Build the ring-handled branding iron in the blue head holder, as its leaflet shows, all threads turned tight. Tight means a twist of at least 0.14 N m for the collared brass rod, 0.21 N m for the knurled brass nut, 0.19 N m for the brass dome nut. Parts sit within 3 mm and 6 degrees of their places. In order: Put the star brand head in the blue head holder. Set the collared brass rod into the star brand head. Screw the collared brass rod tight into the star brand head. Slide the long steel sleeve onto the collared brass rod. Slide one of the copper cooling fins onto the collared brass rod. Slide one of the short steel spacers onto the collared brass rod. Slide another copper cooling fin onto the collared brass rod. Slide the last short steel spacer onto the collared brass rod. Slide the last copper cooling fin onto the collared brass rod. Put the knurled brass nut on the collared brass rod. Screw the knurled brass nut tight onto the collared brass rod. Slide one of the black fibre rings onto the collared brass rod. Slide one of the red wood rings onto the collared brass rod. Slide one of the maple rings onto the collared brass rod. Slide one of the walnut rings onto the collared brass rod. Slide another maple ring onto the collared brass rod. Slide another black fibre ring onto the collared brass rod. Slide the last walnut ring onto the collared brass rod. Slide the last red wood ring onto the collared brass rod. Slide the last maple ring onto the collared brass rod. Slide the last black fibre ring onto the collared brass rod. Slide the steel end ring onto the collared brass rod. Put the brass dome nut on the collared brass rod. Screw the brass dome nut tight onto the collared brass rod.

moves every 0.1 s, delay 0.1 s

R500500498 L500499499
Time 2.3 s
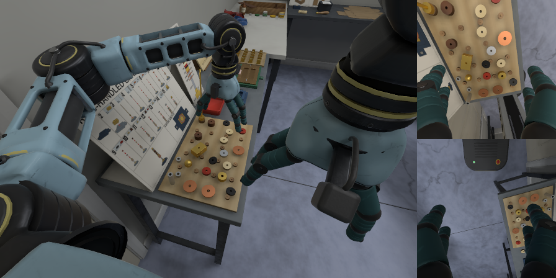C547 R529555280499600500415499553112t519434631i519566631m481566631r481434631e594513241 L509589357500600500585500447112t519566631i519434631m481434631r481566631e438544332 E532547

B500499502
B501496506
B502491512
B503486518
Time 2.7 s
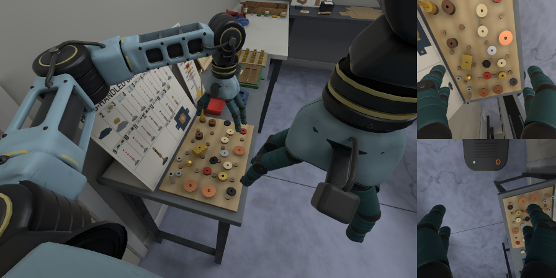C547 R529556280499600500415500553112t519434631i519566631m481566631r481434631e594513240 L509589357500600500585500447112t519566631i519434631m481434631r481566631e438544332 E532547

B504481524
B505477529
B506473535
B507469541
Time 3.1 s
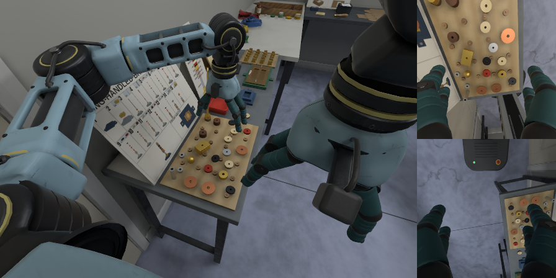C547 R529556280499600500415499553112t519434631i519566631m481566631r481434631e593513240 L509589357500600500585500447112t519566631i519434631m481434631r481566631e438544333 E532547

B508466546
R501499499 B509462551
B510458556
B511455560
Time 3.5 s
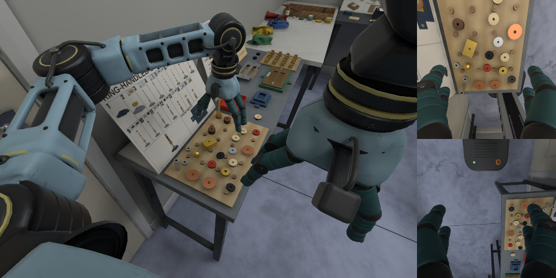C547 R529555280499600500415500553112t519434631i519566631m481566631r481434631e592513239 L509589358500600500585500447112t519566631i519434631m481434631r481566631e438544334 E532547

B512452564
B513449568
B513446572
B514444575
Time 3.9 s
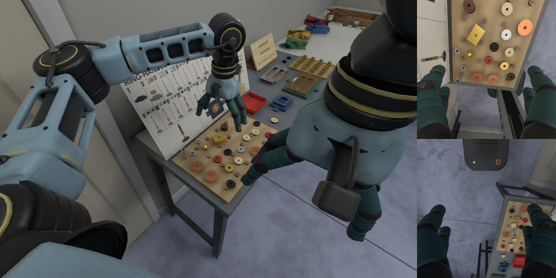C547 R529555280499600500415500553112t519434631i519566631m481566631r481434631e592513239 L509589358500600500585500447112t519566631i519434631m481434631r481566631e438544335 E532547

B515442577
B516440580
L501500499 B516439582
B517438583
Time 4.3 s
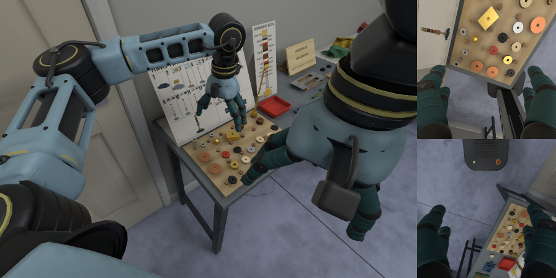C547 R529555280499600500415499553112t519434631i519566631m481566631r481434631e591513239 L509589358500600500585500447112t519566631i519434631m481434631r481566631e438544335 E532547

B517437584
B517436585
B517436585
B517437585
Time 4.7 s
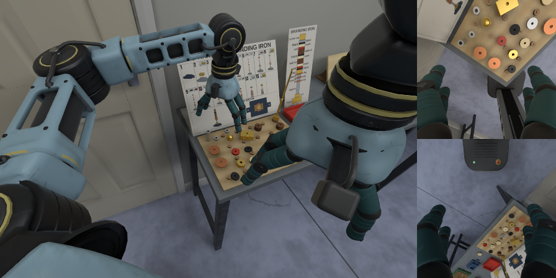C547 R529555280499600500415499553112t519434631i519566631m481566631r481434631e591513239 L509589358500600500585500447112t519566631i519434631m481434631r481566631e438544335 E532547

B517437584
B516438583
B516439582
B516440580
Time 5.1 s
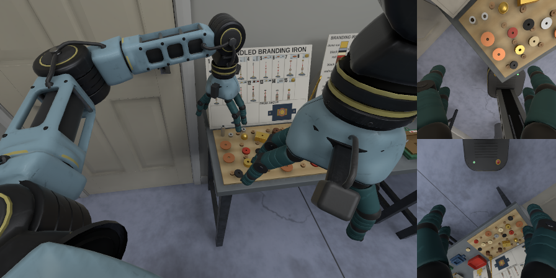C547 R529555280499600500415499553112t519434631i519566631m481566631r481434631e591513239 L509589358500600500585500447112t519566631i519434631m481434631r481566631e438544335 E532547

B515442578
B514444575
B514447571
B513449568
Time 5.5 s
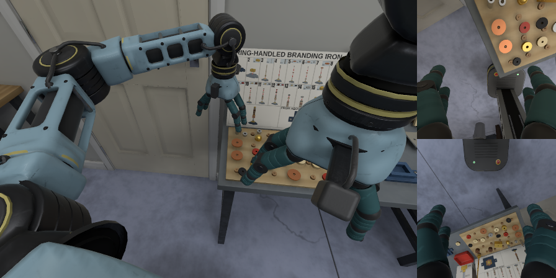C547 R529555280499600500415499553112t519434631i519566631m481566631r481434631e593513241 L509589358500600500585500447112t519566631i519434631m481434631r481566631e437544332 E532547

B512452564
B511455560
B510458556
B509461551
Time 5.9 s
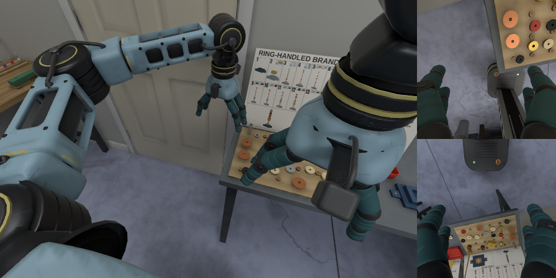C547 R529555280499600500415499553112t519434631i519566631m481566631r481434631e592513240 L509589358500600500585500447112t519566631i519434631m481434631r481566631e438544334 E532547

B508465546
B507469541
B506473535
R499500499 B505478530
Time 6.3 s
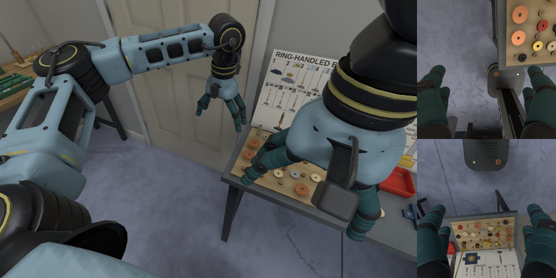C547 R529555280499600500415499553112t519434631i519566631m481566631r481434631e592513240 L509589358500600500585500447112t519566631i519434631m481434631r481566631e437544333 E532547

B504482524
B503486518
B502491512
B501496506
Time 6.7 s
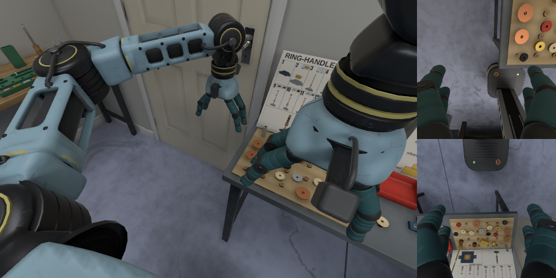C547 R529556280499600500415499553112t519434631i519566631m481566631r481434631e593513240 L509589357500600500585500447112t519566631i519434631m481434631r481566631e437544332 E532547

hold
hold
hold
hold
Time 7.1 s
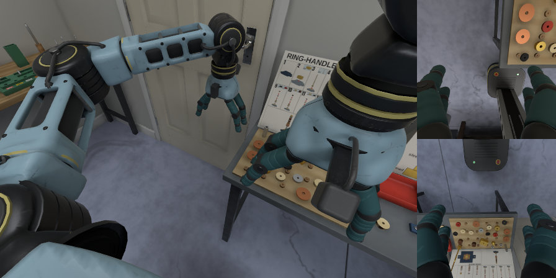C547 R529555280499600500415499553112t519434631i519566631m481566631r481434631e594513241 L509589357500600500585500447112t519566631i519434631m481434631r481566631e438544332 E532547

hold
E490500
E466499
E433497
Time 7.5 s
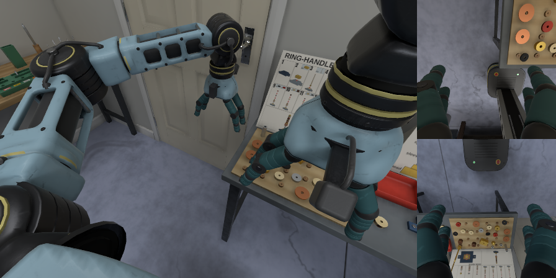C547 R528556281499600500414499551112t519434631i519566631m481566631r481434631e593513243 L506589358500600500586500449112t519566631i519434631m481434631r481566631e435544330 E530547

E402496
E382495
E380495
E395496
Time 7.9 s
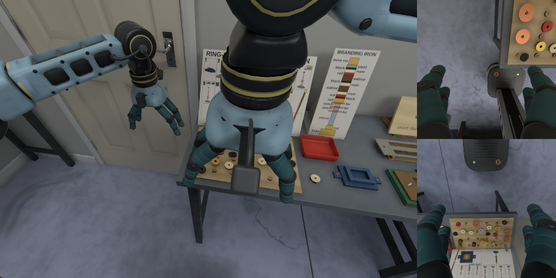C546 R509556287499600500402499519112t519434631i519566631m481566631r481434631e584514273 L463590352500600500598500481112t519566631i519434631m481434631r481566631e405544303 E511546

E426497
hold
hold
hold
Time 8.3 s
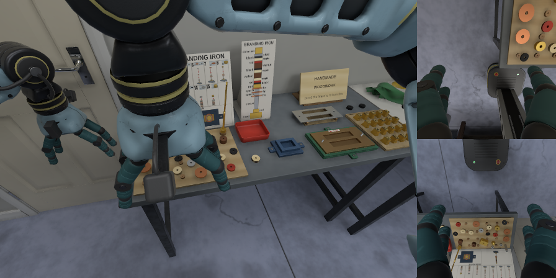C545 R487556287500600499402499481112t519434631i519566631m481566631r481434631e561514302 L420590330500600500598500519112t519566631i519434631m481434631r481566631e385544262 E489545

hold
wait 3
Rt500512500i500488500m500488500r500512500 L499501489
L496503477
Rt500511500i500489500m500489500r500511500 L491506462
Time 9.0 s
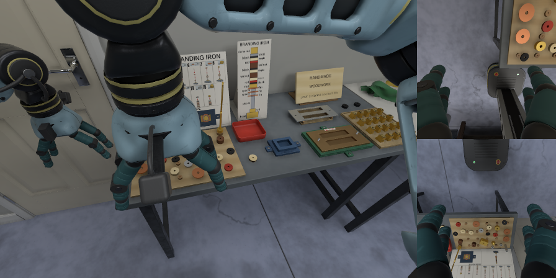C545 R487556287500600499402499480112t519435631i519565631m481565631r481435631e561514302 L419590329500600500598500520112t519566631i519434631m481434631r481566631e384545260 E488545

Rt500510499i500490499m500490499r500510499 L488509452
Rt500511500i500490500m500490500r500510500 L487513445
Rt500511500i500489500m500489500r500511500 L486516442
Rt500512500i500489500m500489500r500511500 L486520442
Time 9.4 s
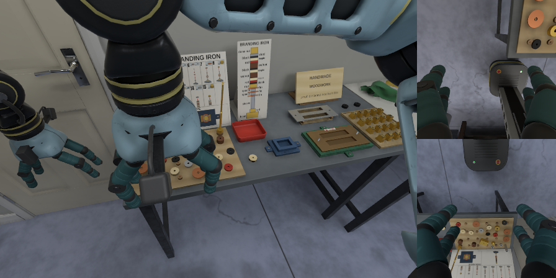C545 R487556287499600499402499480080t519453631i519549631m481549631r481451631e561514302 L415593314500600501598500520112t519566631i519434631m481434631r481566631e377547248 E488545

Rt500511500i500489500m500489500r500511500 L486523443
Rt500512500i500489500m500489500r500511500 L486526445
Rt500505500i500489500m500489500r500511500 L486529446
Rt500505500i500495500m500495500r500505500 L486533448
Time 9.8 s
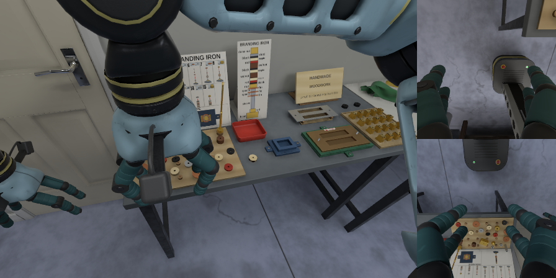C545 R487556287499600499402499480054t519467631i519536631m481536631r481464631e561514303 L410601295500600501598500520112t519566631i519434631m481434631r481566631e372551228 E488545

Rt500504500i500495500m500495500r500505500 L487535450
Rt500504499i500495499m500495499r500505499 L487537451
Rt500510497i500483496m500483496r500517496e499500500 L487538452e514504446
Rt500504499i500494499m500494499r500506499 L487537455
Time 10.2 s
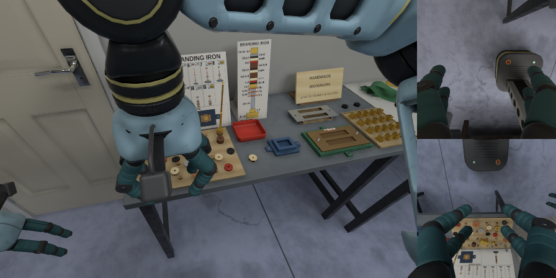C545 R487556287500600499402499480041t519472631i519529631m481529631r481471631e561514303 L405613278500600501598500520112t519566631i519434631m481434631r481566631e374553208 E488545

Rt500498501i500502501m500502501r500498501 L489534458
L491528465
Ri500505501m500505501r500495501 L494520474
L497511485
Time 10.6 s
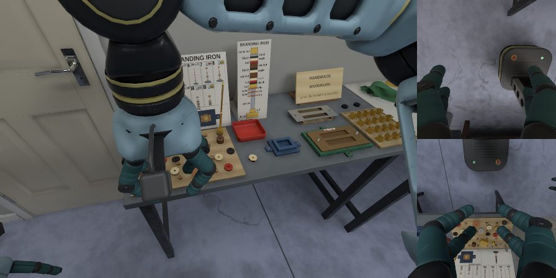C545 R487556287500600499402499480035t519474631i519525631m481525631r481475631e561514303 L400625264500600500598500520112t519566631i519434631m481434631r481566631e379553192 E488545

hold
L500501497
hold
hold
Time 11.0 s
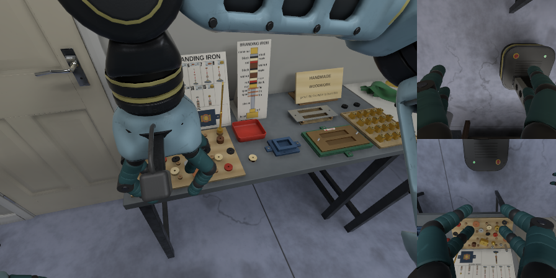C545 R487556287500600499402499480038t519473631i519527631m481527631r481473631e561514303 L399628261500600500598500520112t519566631i519434631m481434631r481566631e381553189 E488545

hold
L501499500
hold
hold
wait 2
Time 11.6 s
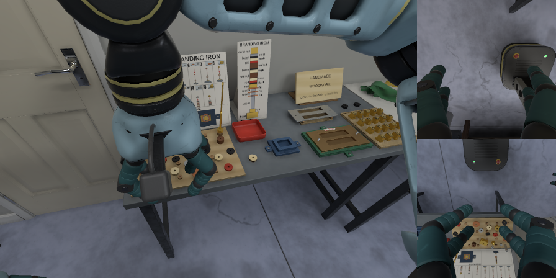C545 R487556287500600499402499480038t519473631i519527631m481527631r481473631e561514303 L399628261500600500598500520112t519566631i519434631m481434631r481566631e381553189 E488545

R503499498 L502499499
hold
hold
L501499499
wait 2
R500500500
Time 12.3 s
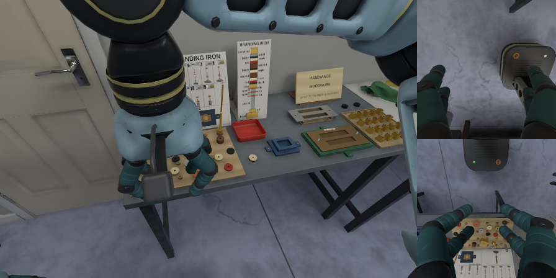C545 R487556287500600499402499480038t519473631i519527631m481527631r481473631e561514303 L399628261500600500598500520112t519566631i519434631m481434631r481566631e381553189 E488545

R497500504502503501500
R491501511504508504500e495507505
R484502520507515507500e492512508
R476503530509523510500e488519512
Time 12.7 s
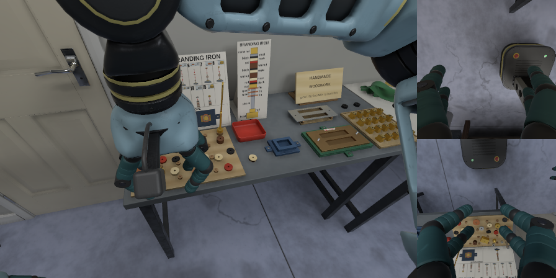C545 R485556289497600502401498485038t519473631i519527631m481527631r481473631e560514303 L399628261500600500598500520112t519566631i519434631m481434631r481566631e381553189 E488545

R468503539511531514500e484524514
R461502548512539519500e480530516
R456501556512546525500e478536516
R454500564511553530500e476541515
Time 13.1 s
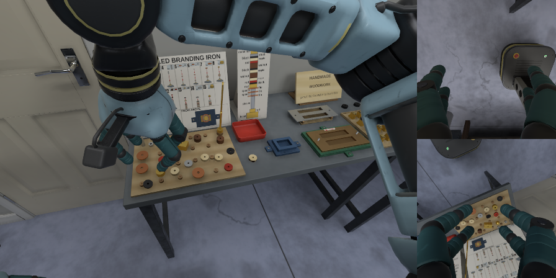C545 R476557301487598514402485515038t519473631i519527631m481527631r481473631e555522308 L399628261500600500598500520112t519566631i519434631m481434631r481566631e381553189 E488545

R456500570509559535500e476549514
R461501575506564539500e474553511
R469504578504568543500e474557507
R479509580503570545500e474560502 Le499501500
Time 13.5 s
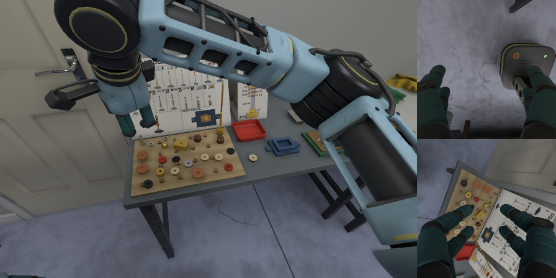C545 R459557328470586541452449572038t519473631i519527631m481527631r481473631e546537312 L399628260500600500598500520112t519566631i519434631m481434631r481566631e381553189 E488545

R490515578503572547500e475561497
R502523574503571546500e476562492
R513530566503569545500e477558488
R523536557505566542500e480555484
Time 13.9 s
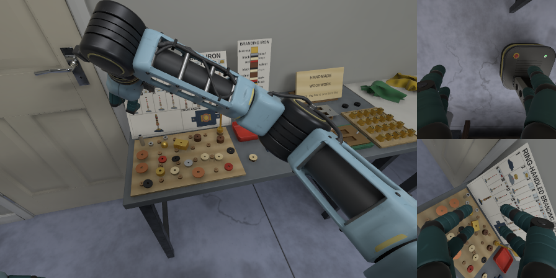C545 R455562356475571566546448572038t519473631i519527631m481527631r481473631e538556312 L399627260500600500598500520112t519566631i519434631m481434631r481566631e381552189 E488545

R529541547507561538500e482552481
R532542536509556533500e483546479
R533541525510549527500e485540478
R531537516510541522500e487534479
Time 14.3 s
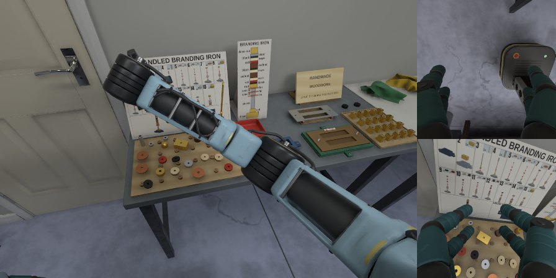C545 R464574371496562579594474524038t519473631i519527631m481527631r481473631e531574306 L399628260500600500598500520112t519566631i519434631m481434631r481566631e381552189 E488545

R527531510510533517500e490526482
R521525505508525512500e493519486 Le500504500
R514517502506517508500e493512490
R509509500504510504500
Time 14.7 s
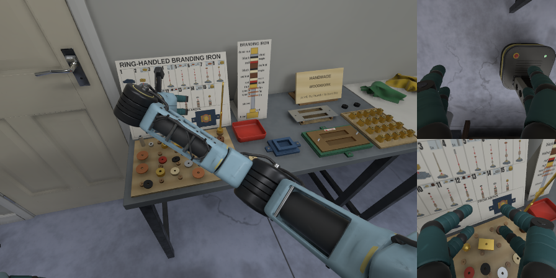C545 R473586375518555582598496482038t519473631i519527631m481527631r481473631e528584300 L399628260500600500598500520112t519566631i519434631m481434631r481566631e381552189 E488545

hold
hold
hold
R501500499
R501503499 L501502499
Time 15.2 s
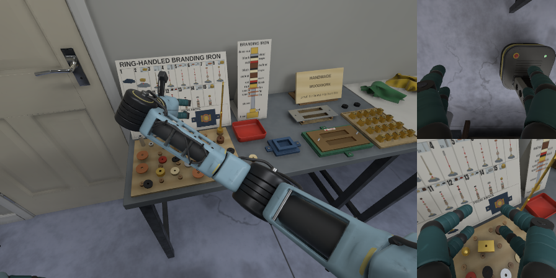C545 R475588376523553582596500473038t519473631i519527631m481527631r481473631e527586299 L399628260500600500598500520112t519566631i519434631m481434631r481566631e381553189 E488545

R501509499e499509500 L501509499e499509501
R501517500e499517500 L501517499e500518501
R501521500e499522500 L501521500e500524500
R501518500e499519500 L501518500e500520500
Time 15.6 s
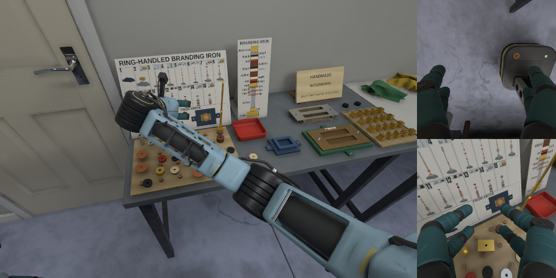C545 R475589376523553582596500473038t519473631i519527631m481527631r481473631e527586299 L399628260500600500598500520112t519566631i519434631m481434631r481566631e381553189 E488545

Le500512500
hold
hold
hold
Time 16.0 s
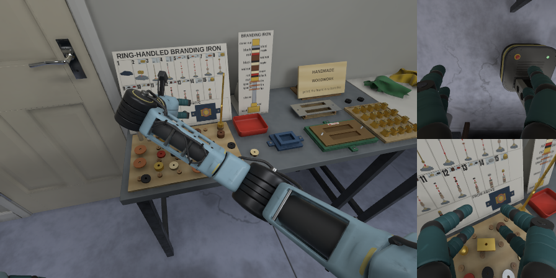C545 R475588376523553582596500473038t519473631i519527631m481527631r481473631e527586299 L399628260500600500598500520112t519566631i519434631m481434631r481566631e382553188 E488545

R501501499t500499500i500501500m500501500r500499500
R500508500t500490500i500510500m500510500r500490500
R500516500
R500527500
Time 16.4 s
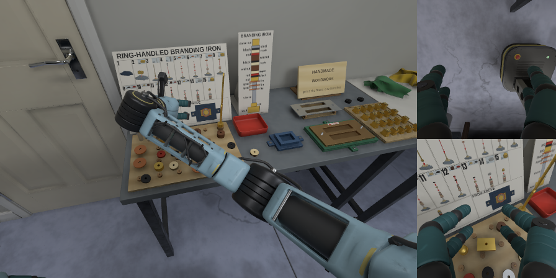C545 R475590376523553582596500473048t519468631i519532631m481532631r481468631e527586299 L399628260500600500598500520112t519566631i519434631m481434631r481566631e381553189 E488545

R500535500
R501539500
R501539500500499500500
R501532499
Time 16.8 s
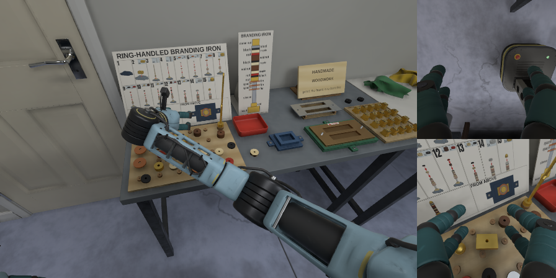C545 R475601376523553582596500473058t519463631i519537631m481537631r481463631e527590296 L399628260500600500598500520112t519566631i519434631m481434631r481566631e381553189 E488545

R501524499
R501514499
hold
hold
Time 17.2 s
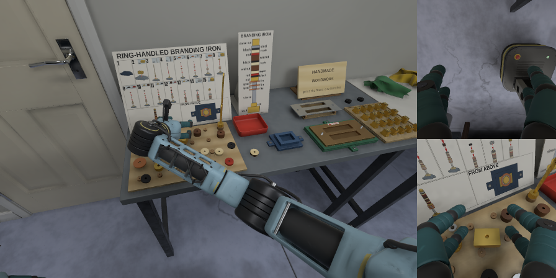C545 R475609376523553582596500474058t519463631i519537631m481537631r481463631e528593294 L399628260500600500598500520112t519566631i519434631m481434631r481566631e381553189 E488545

hold
hold
R501505499e501499501
R501511499e502500500
R501516500
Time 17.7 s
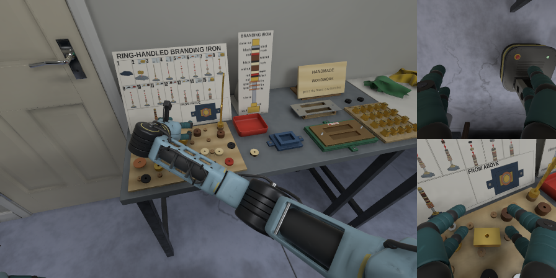C545 R475611376522553582596500474058t519463631i519537631m481537631r481463631e529593294 L399628260500600500598500520112t519566631i519434631m481434631r481566631e381553189 E488545

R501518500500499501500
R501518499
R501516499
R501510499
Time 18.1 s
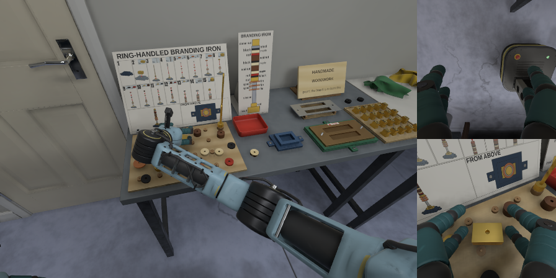C545 R475616376522553582597500474058t519463631i519537631m481537631r481463631e529594294 L399628260500600500598500520112t519566631i519434631m481434631r481566631e381553189 E488545

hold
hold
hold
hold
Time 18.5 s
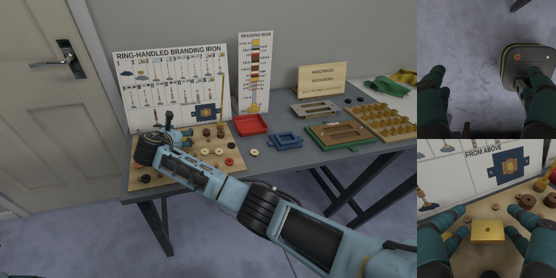C545 R475619376521553582597500475058t519463631i519537631m481537631r481463631e529595293 L399628260500600500598500520112t519566631i519434631m481434631r481566631e381553189 E488545

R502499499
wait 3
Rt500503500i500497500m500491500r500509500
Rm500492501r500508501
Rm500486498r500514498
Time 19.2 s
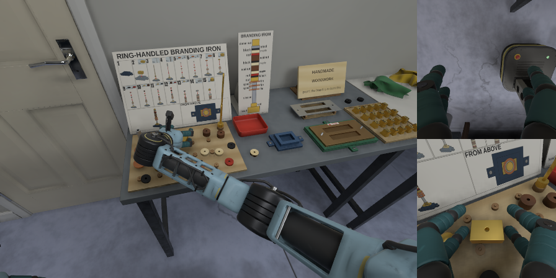C545 R475619376521553582597500475055t519464631i519536631m481534631r481466631e529595293 L399628260500600500598500520112t519566631i519434631m481434631r481566631e381553189 E488545

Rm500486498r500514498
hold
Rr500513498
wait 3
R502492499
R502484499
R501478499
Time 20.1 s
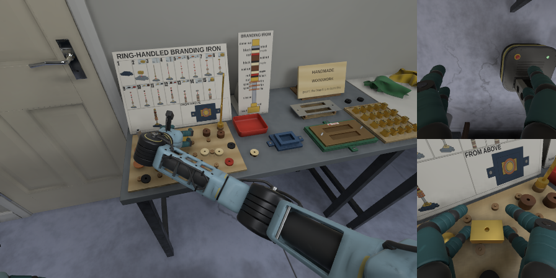C545 R475619376521553582597500475052t519466631i519534631m481531632r481470632e530595293 L399628260500600500598500520112t519566631i519434631m481434631r481566631e381553189 E488545

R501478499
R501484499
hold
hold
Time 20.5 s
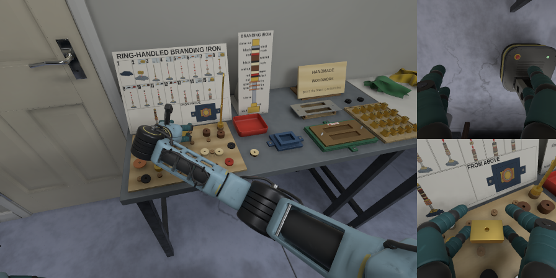C545 R475612376521553582597500475052t519466631i519534631m481531632r481470632e530594294 L399628260500600500598500520112t519566631i519434631m481434631r481566631e381553188 E488545

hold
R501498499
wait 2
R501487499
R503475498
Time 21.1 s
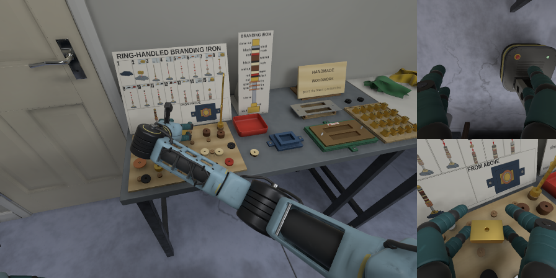C545 R475611376521553582597500475052t519466631i519534631m481531632r481470632e529594294 L399628260500600500598500520112t519566631i519434631m481434631r481566631e381553188 E488545

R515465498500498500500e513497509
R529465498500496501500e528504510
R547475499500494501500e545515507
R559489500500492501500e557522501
